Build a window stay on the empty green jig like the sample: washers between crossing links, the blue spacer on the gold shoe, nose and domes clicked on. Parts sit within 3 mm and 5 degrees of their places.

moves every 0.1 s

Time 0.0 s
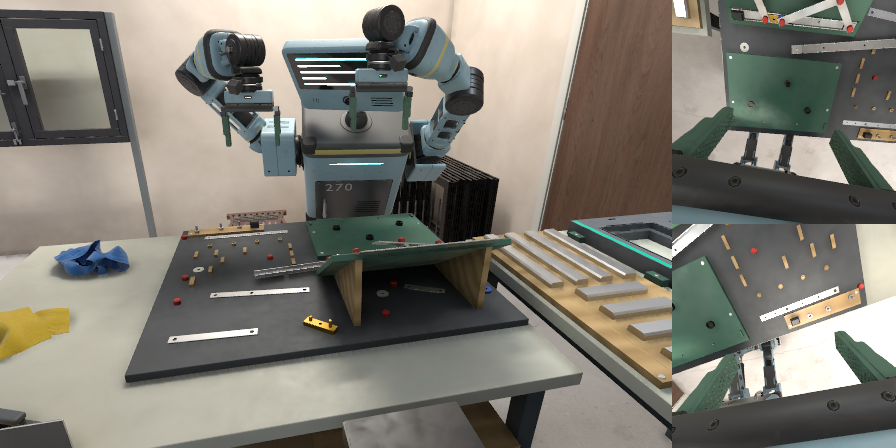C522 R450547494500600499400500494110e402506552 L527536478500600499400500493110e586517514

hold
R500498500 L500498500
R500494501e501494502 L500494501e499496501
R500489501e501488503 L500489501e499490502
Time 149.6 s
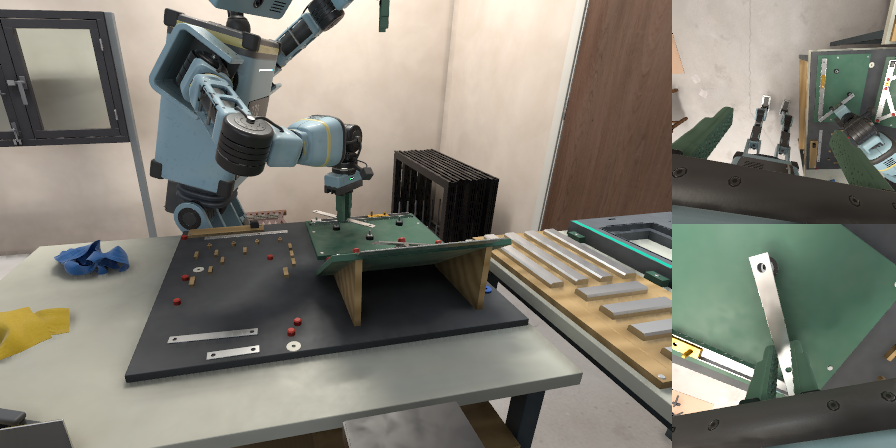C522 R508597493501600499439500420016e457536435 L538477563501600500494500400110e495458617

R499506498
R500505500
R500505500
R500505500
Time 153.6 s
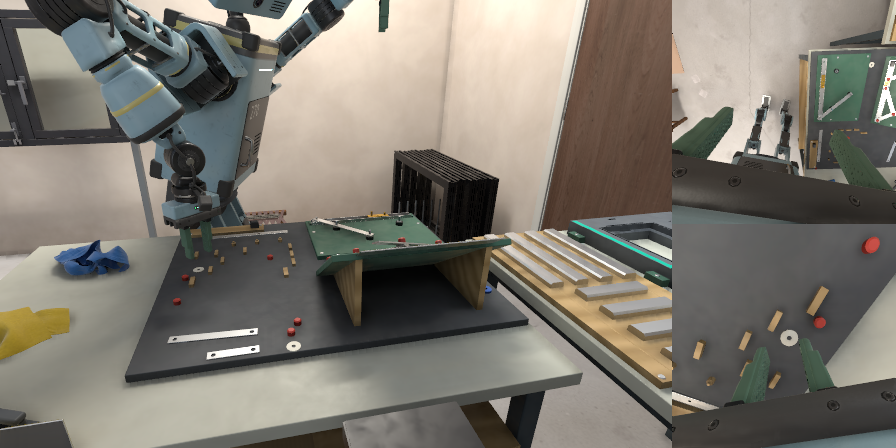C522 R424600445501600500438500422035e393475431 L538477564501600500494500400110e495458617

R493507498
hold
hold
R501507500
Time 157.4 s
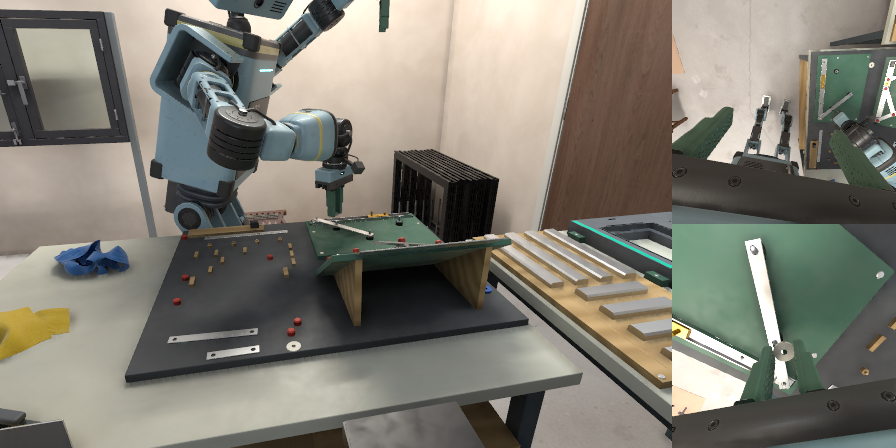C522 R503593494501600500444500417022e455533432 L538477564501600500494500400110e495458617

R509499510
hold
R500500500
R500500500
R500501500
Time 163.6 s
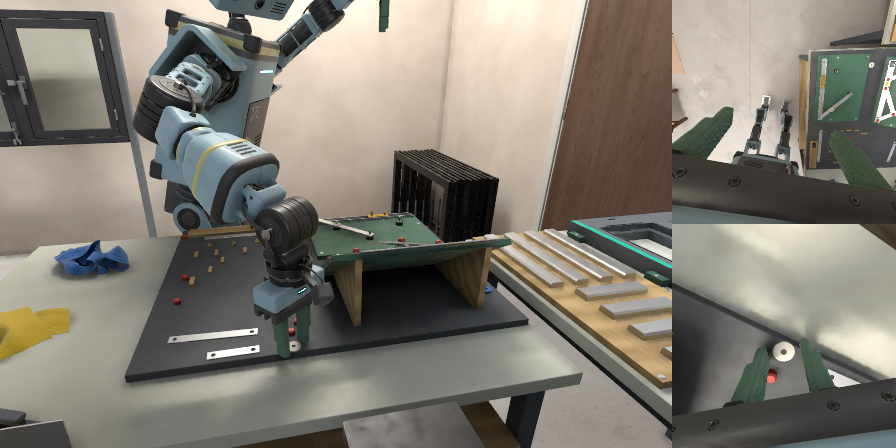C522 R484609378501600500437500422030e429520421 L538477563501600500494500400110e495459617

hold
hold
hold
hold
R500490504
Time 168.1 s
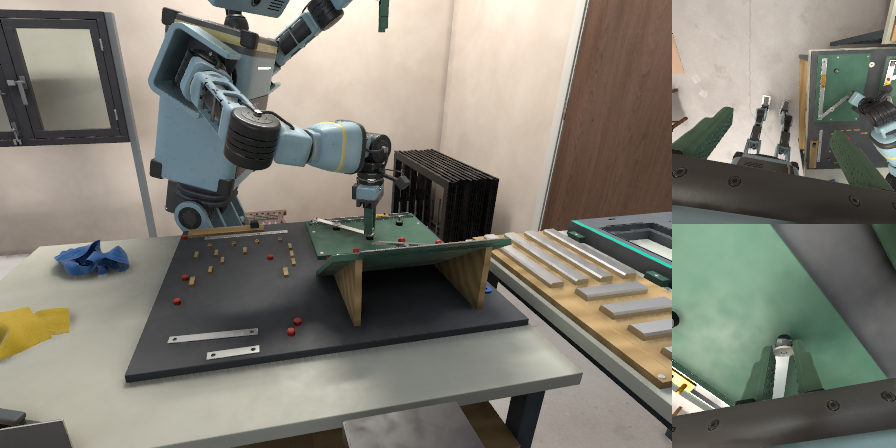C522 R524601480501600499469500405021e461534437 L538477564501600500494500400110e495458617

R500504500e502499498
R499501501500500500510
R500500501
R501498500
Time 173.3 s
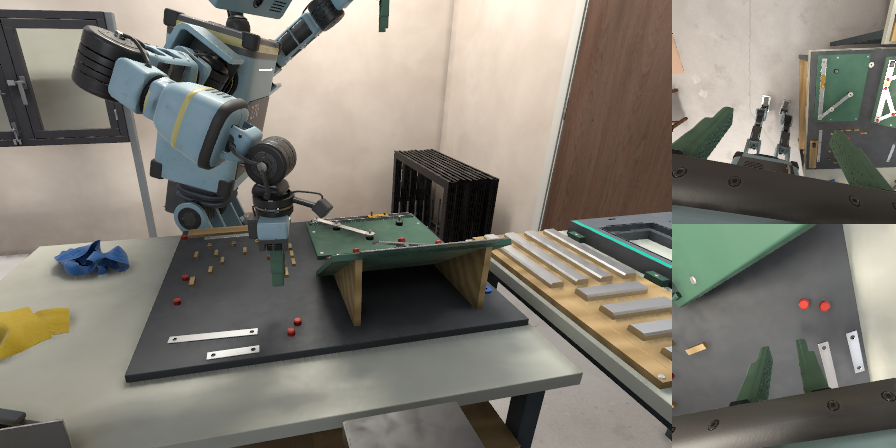C522 R474591399501600500507500400028e408501421 L538477563501600500494500400110e495458617

R470502447500493500500
R472507448499493500500
R475514453499493500500
R485521471500494500500
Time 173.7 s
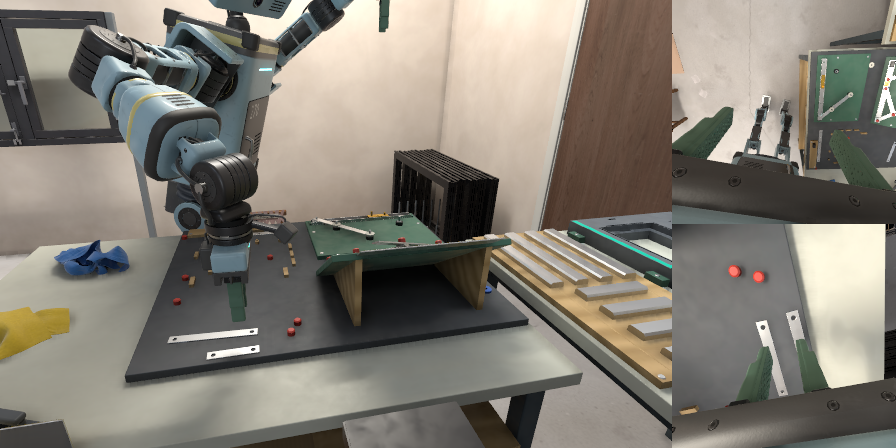C522 R461594378501600500517500401028e409502421 L538477563501600500494500400110e495458617

R494524488500496500500
R499516498
hold
hold
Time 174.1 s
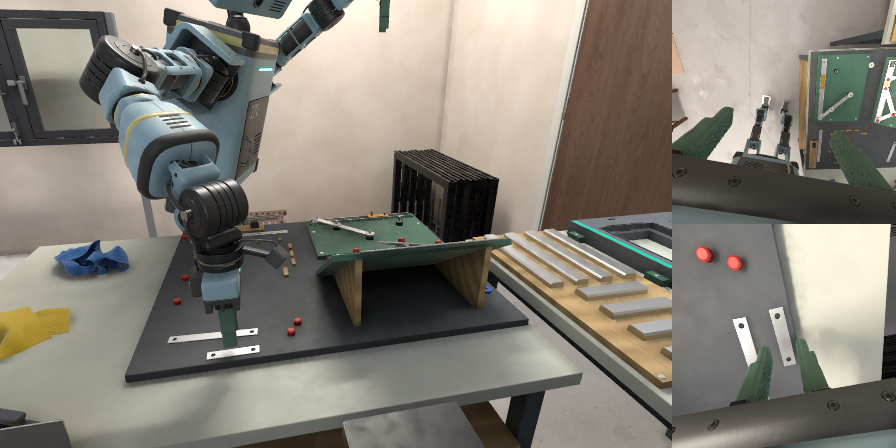C522 R460601374501600500520500402028e413505420 L538477563501600500494500400110e495458617

hold
hold
R501501500
R501501501
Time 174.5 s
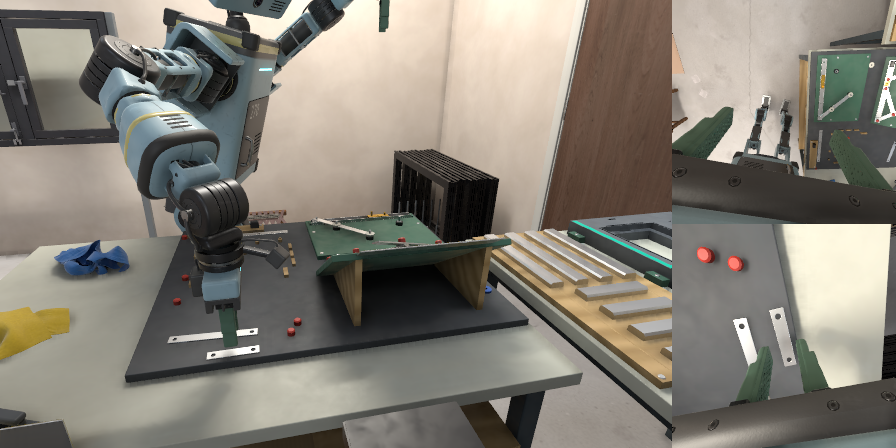C522 R460601374501600500520500402028e413505420 L538477563501600500494500400110e495458617

hold
hold
hold
R500508499
R500515499
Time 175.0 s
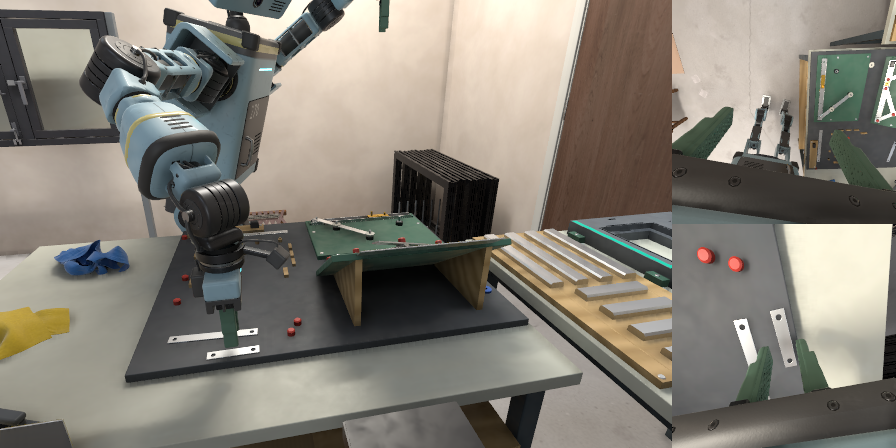C522 R460601375501600500520500402028e413506420 L538477563501600500494500400110e495458617

R500517500
R500514499
R500510500
R499506500
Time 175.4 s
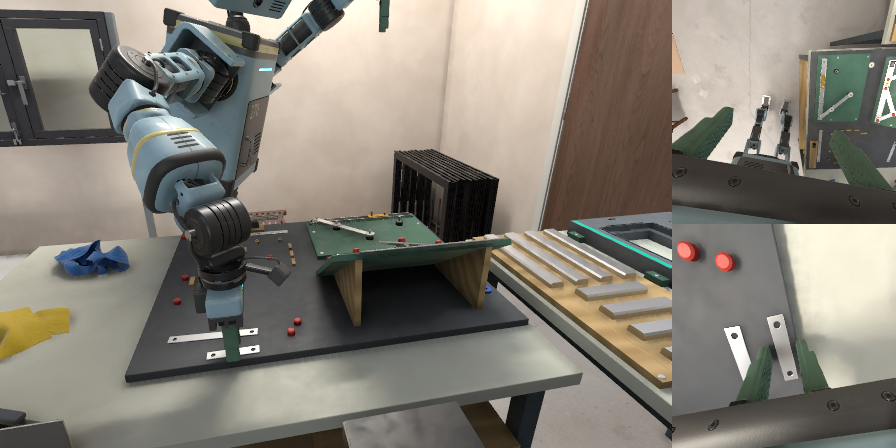C522 R460608374501600500520500402028e416509420 L538477563501600500494500400110e495458617

hold
R500501500
R500500500500500500472
hold
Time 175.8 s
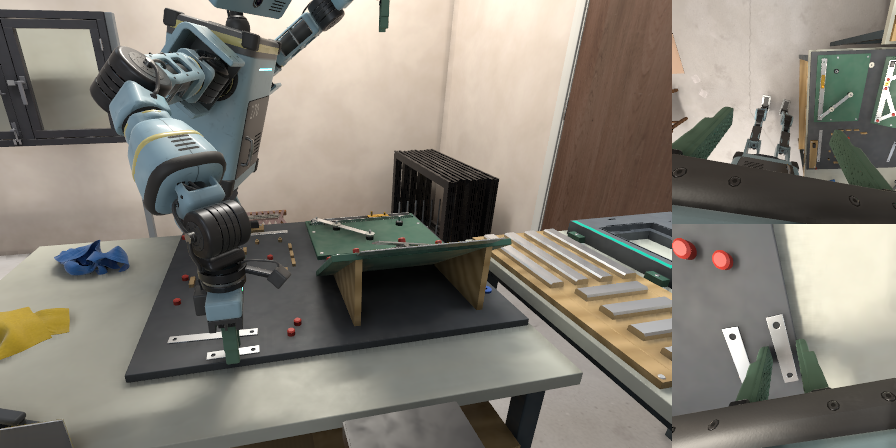C522 R460609374501600500520500402028e416509420 L538477563501600500494500400110e495458617

R500500500
hold
hold
hold
R502491508500502500500
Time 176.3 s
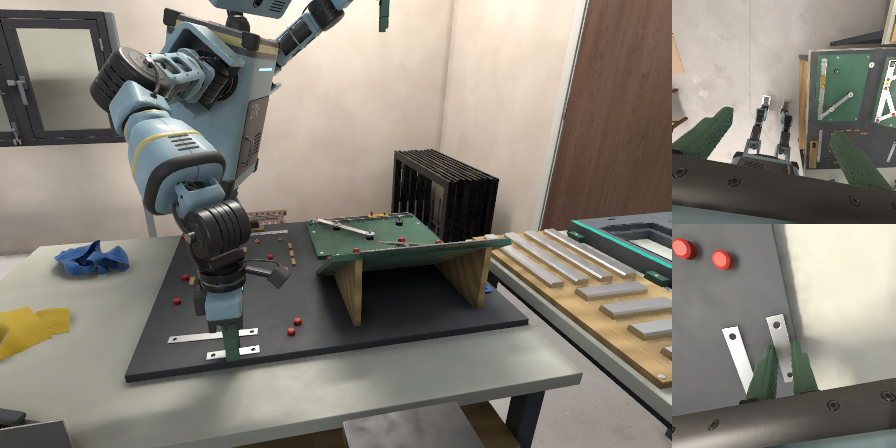C522 R460608375501600500520500402016e416509420 L538477563501600500494500400110e495458617

R504483518500504500500
R507483536500507500500
R510488552500510500500
R512491560500512500500
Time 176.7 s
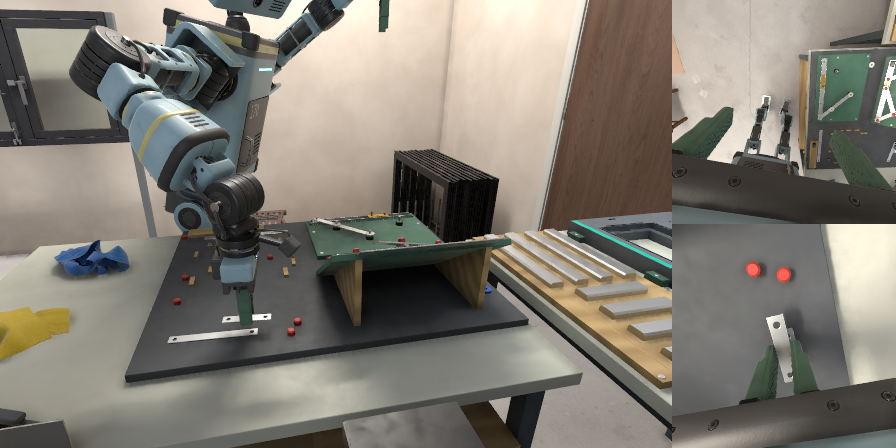C522 R464602392501600499508499400016e409502421 L538477563501600500494500400110e495458617

R511493560501512500500e490492502
R512495560501512500500e494498501
R513495560501513500500
R516495560500513500500
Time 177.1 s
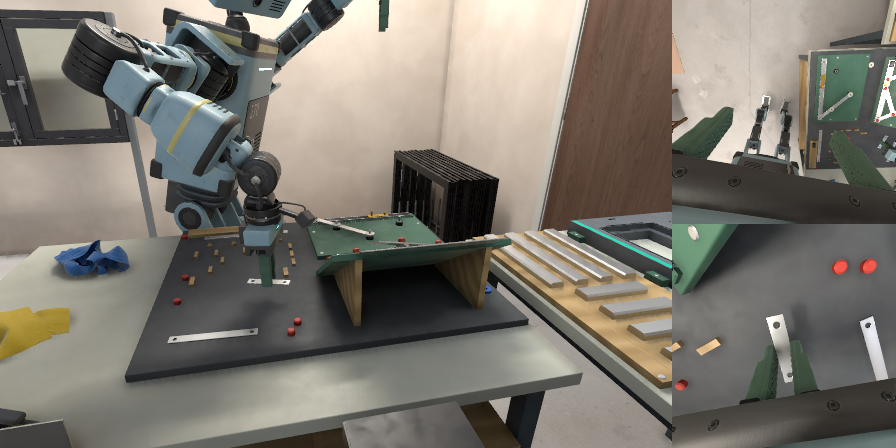C522 R469599418501600499489499401016e406499422 L538477563501600500494500400110e495458617

R519496559500513500500
R524495557501513500500
R526495555501512500500
R529496553500512500500
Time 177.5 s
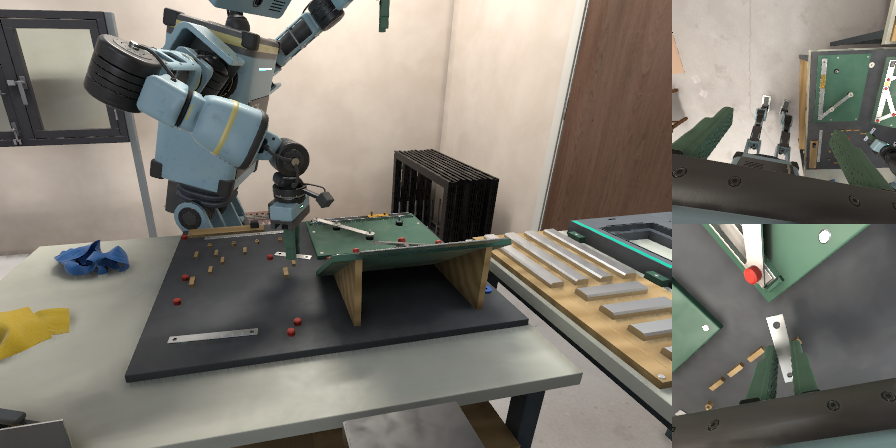C522 R480597442501600499472499404016e414505420 L538477563501600500494500400110e495458617

R532496553500513500500
R535496551501513500500
R537496549501512500500
R538496547500512500500
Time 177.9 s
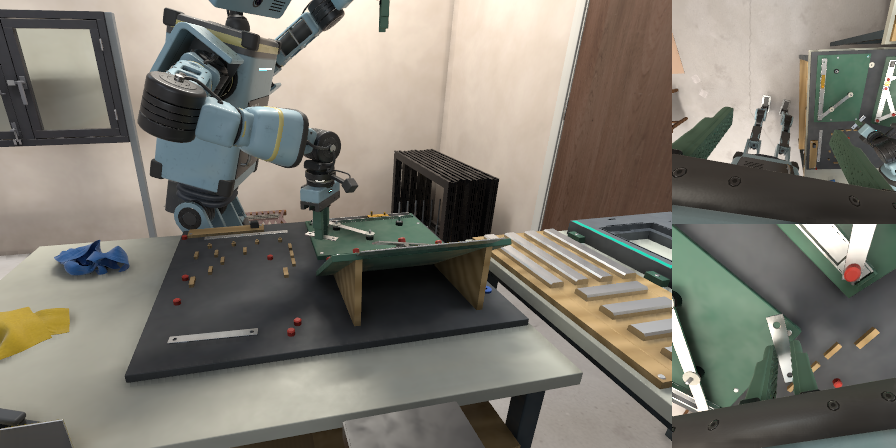C522 R496596464501600500454500411016e431518422 L538477563501600500494500400110e495458617

R540496545500512500500e551526516
R542496545500512499500e552523520
R543496543500512499500e552521525
R542497543500512500500e550519530
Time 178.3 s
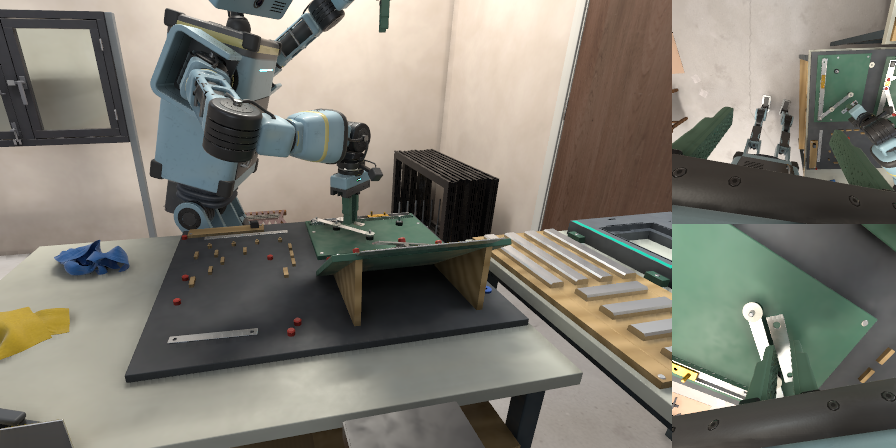C522 R514594483501600500439500421016e454528430 L538477563501600500494500400110e495458617

R543496543500512500500e549516534
R544496543500512499500e546513537
R543497543500512499500e543510540
R544497542500512499500e541506544
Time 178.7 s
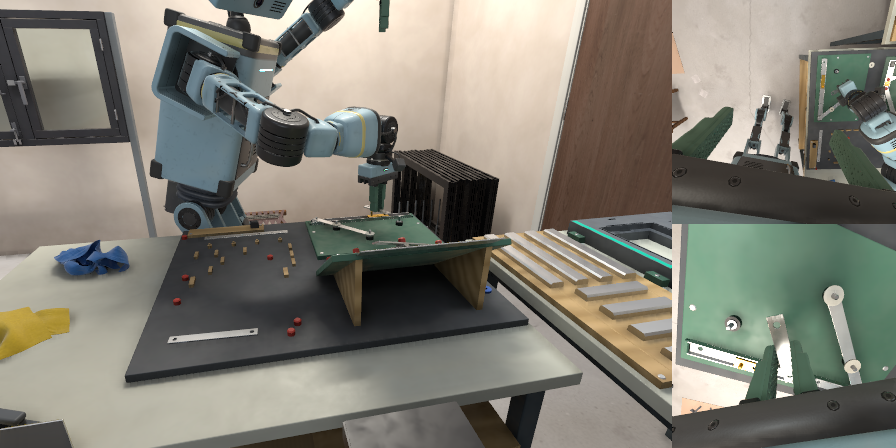C522 R533592501501600500426500433016e474534446 L538477563501600500494500400110e495458617

R541500540500512500500
R527509528500509500500
R513516513500506499500
R504514503
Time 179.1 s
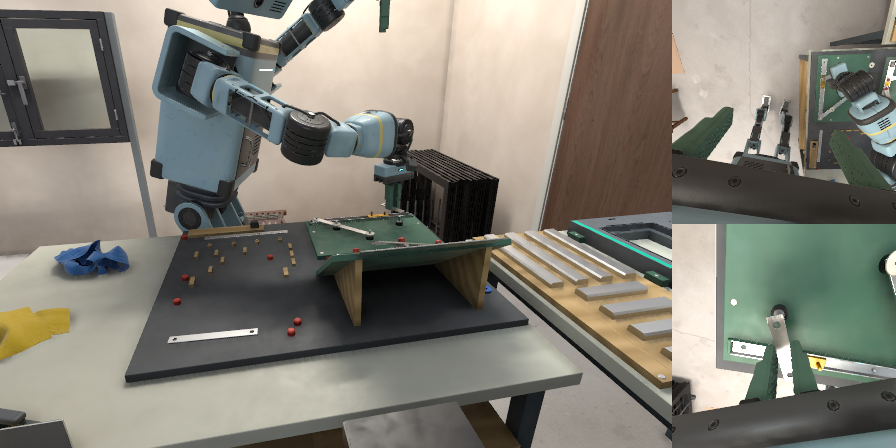C522 R543596511500600499418500443016e485537460 L538477564501600500494500400110e495458617

hold
hold
hold
R499503498
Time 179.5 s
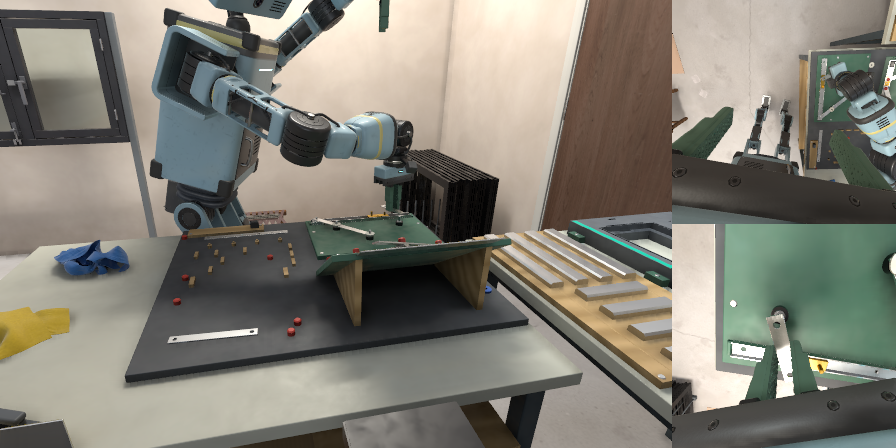C522 R543597511501600499418500443016e485538461 L538477563501600500494500400110e495458617

R499506497501501501500
R499507498
R500506500500500500500
R500505501
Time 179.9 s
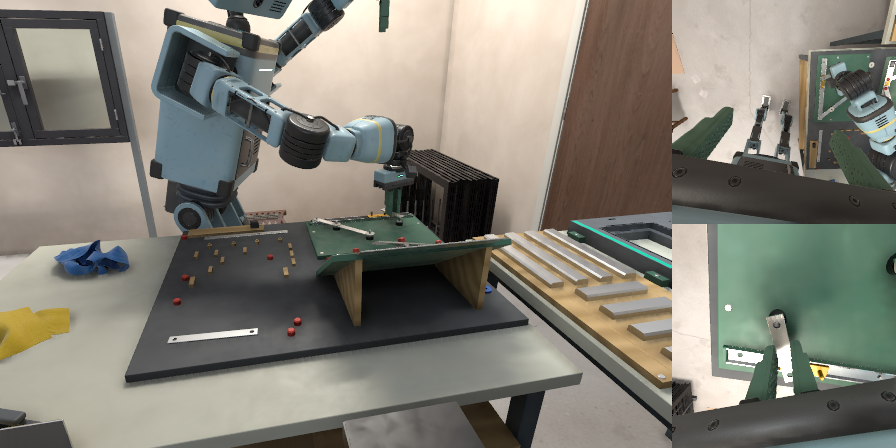C522 R543600511500600500417500444016e484539460 L538477563501600500494500400110e495458617

R500505500
R500505500
R500505500
R500505500
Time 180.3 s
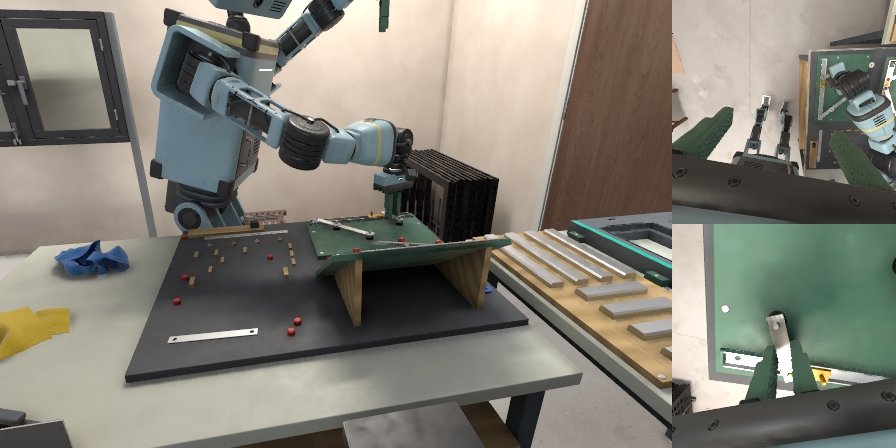C522 R543602511500600500418500443016e484540461 L538477563501600500494500400110e495458617

R500505500
R500504500
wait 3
R500500500
hold
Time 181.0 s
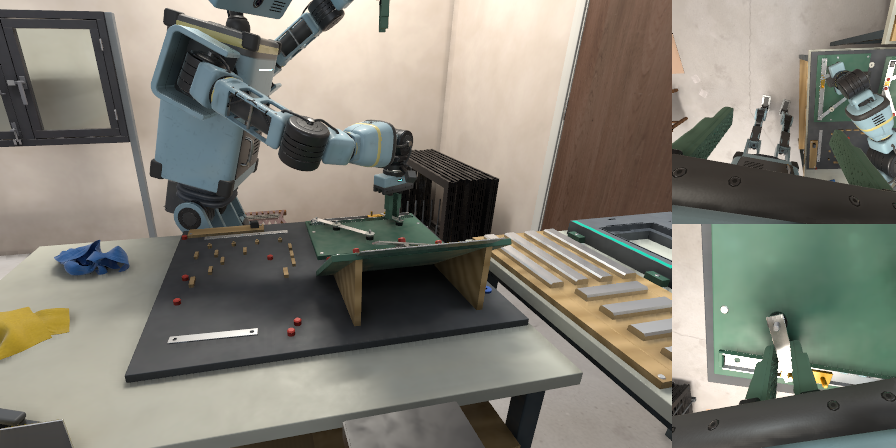C522 R543603511501600500418501443016e484540461 L538477563501600500494500400110e495458617

hold
hold
R500500500500500500510
R500500500500500500508
hold
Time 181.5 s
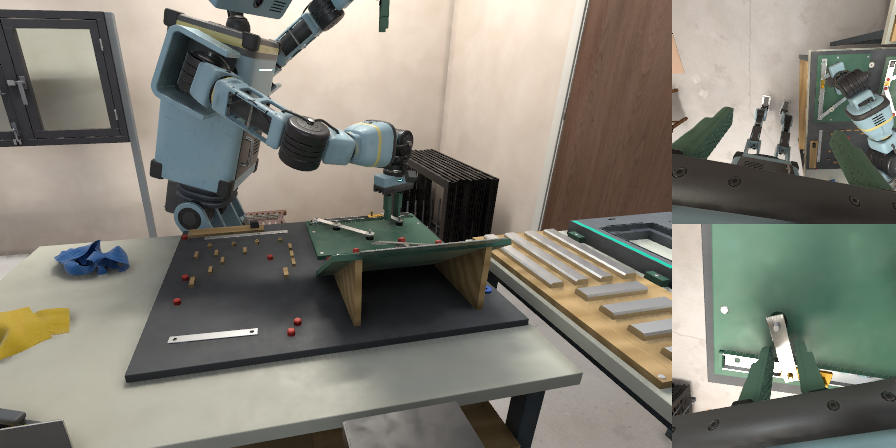C522 R543603511501600500418500443024e484540461 L538477563501600500494500400110e495458617

hold
R501497499
R501489496500502500500
R505483488500505500500
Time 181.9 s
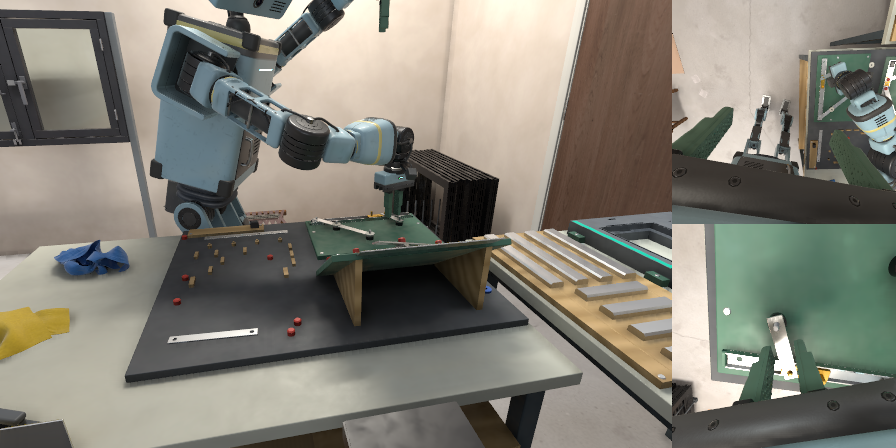C522 R544600509501600500416500445024e484540461 L538477563501600500494500400110e495458617

R512486472500508500500
R517492458500511500511
R519498453500511500500
R520500452500511500500
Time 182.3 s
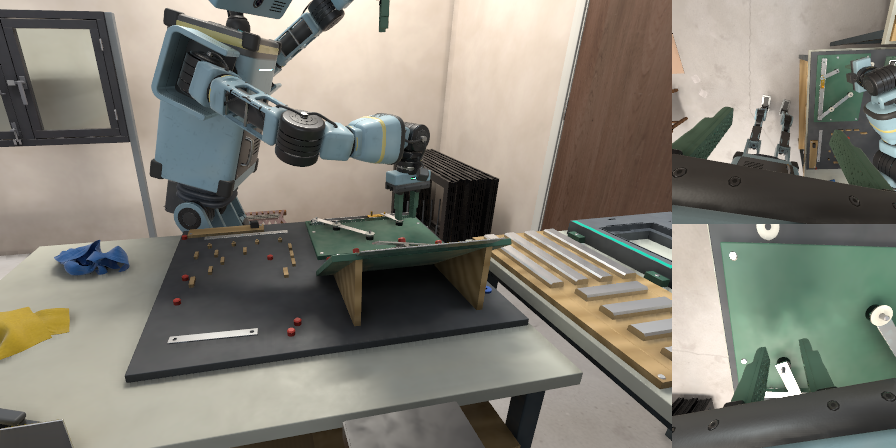C522 R551597492500600500409500458035e482537456 L538477563501600500494500400110e495458617

R519500453500512500500
R519500453500512500500e501491497
R519501453500512500500
R517503458499510499500
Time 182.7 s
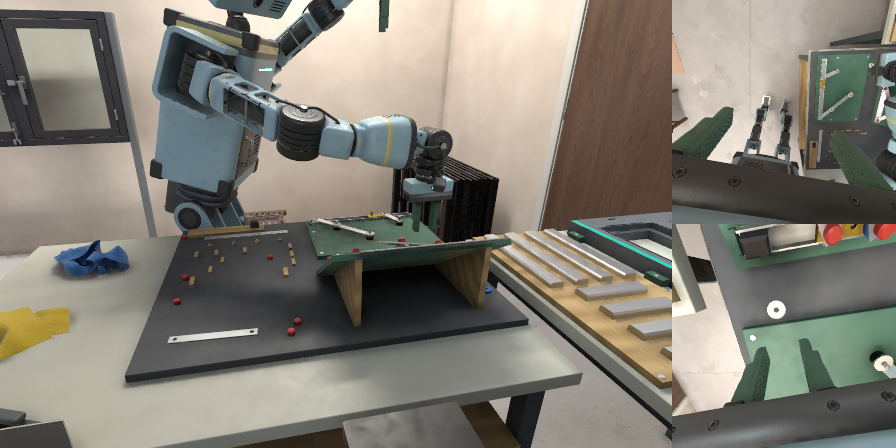C522 R558597471500600501403500476035e483534455 L538477563501600500494500400110e495458617

R511510472499507499500
R506511485499504500500
R502507495500502500500
hold
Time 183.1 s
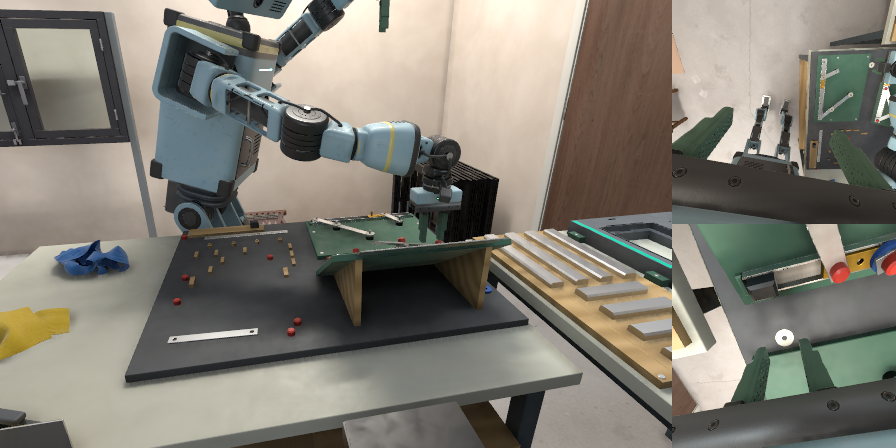C522 R561600465500600500402500481035e485534458 L538477563501600500494500400110e495458617

R500500500
hold
R500503500
R500510499
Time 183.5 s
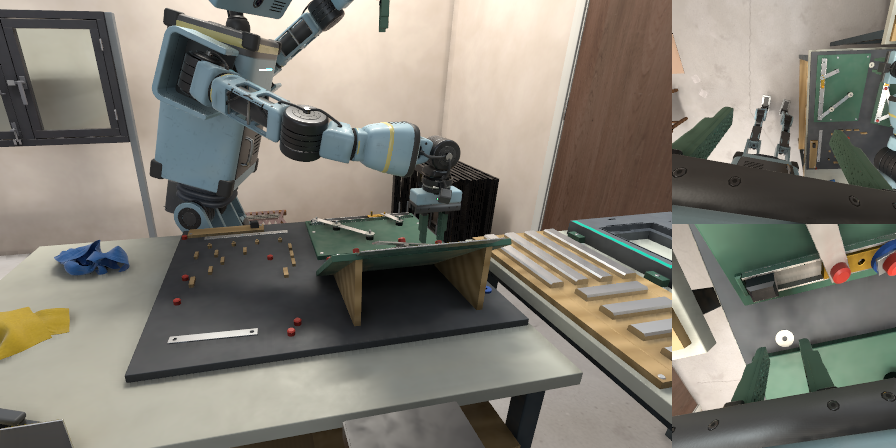C522 R561601465501600500402501481035e484534458 L538477563501600500494500400110e495458617

R500516499
R500516499
R500513500
R500509500
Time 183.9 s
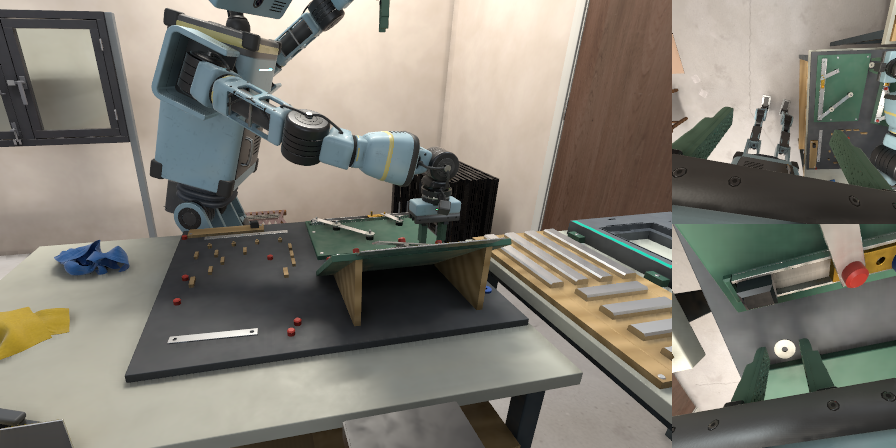C522 R561607465500600500402500481035e485537460 L538477563501600500494500400110e495458617

R500505500
R500502500
hold
R500500501500500500465
